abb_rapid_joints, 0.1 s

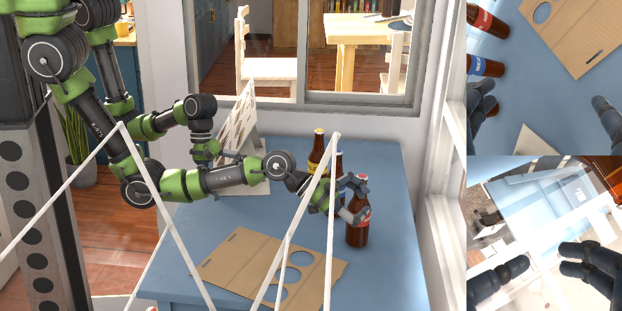R joints 9 21 86 -27 -52 -51, 796 -332 1014, 95 14 -28, -1 91 43, 30, tips 0 -24 129, 12 23 131, -12 23 131. L joints -36 4 115 17 -109 44, 472 -78 937, 61 -25 -75, -79 -20 -58, 114, tips 0 66 146, 12 -65 146, -12 -65 146. Torso joints 637. Camera 458 -1431 1730, 1 89 -46, 100 -3 -3
T_ROB_R: MoveAbsJ [8.9,20.9,86.3,-26.9,-51.8,-50.7], vmax, fine, tool0;
T_ROB_R: g_MoveTo 29.7;
T_ROB_R: Set_thumb [0.0,-23.8,129.4];
T_ROB_R: Set_index [11.5,23.0,130.5];
T_ROB_R: Set_middle [-11.5,23.0,130.5];
T_ROB_L: MoveAbsJ [-36.4,4.4,115.3,17.4,-108.9,43.6], vmax, fine, tool0;
T_ROB_L: g_MoveTo 114.3;
T_ROB_L: Set_thumb [0.0,66.3,145.6];
T_ROB_L: Set_index [11.5,-65.2,146.5];
T_ROB_L: Set_middle [-11.5,-65.2,146.5];
Set_torso [637.3];

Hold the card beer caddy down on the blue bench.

T_ROB_R: MoveAbsJ [6.6,25.8,79.9,-30.4,-75.7,-56.3], vmax, fine, tool0;
T_ROB_R: g_MoveTo 29.8;
T_ROB_R: Set_thumb [0.0,-23.7,129.1];
T_ROB_R: Set_index [11.5,23.2,130.6];
T_ROB_R: Set_middle [-11.5,23.2,130.6];
T_ROB_L: MoveAbsJ [-33.1,12.8,101.3,25.6,-107.2,38.6], vmax, fine, tool0;
T_ROB_L: g_MoveTo 114.6;
T_ROB_L: Set_thumb [0.0,66.5,145.6];
T_ROB_L: Set_index [11.5,-65.2,146.4];
T_ROB_L: Set_middle [-11.5,-65.2,146.4];
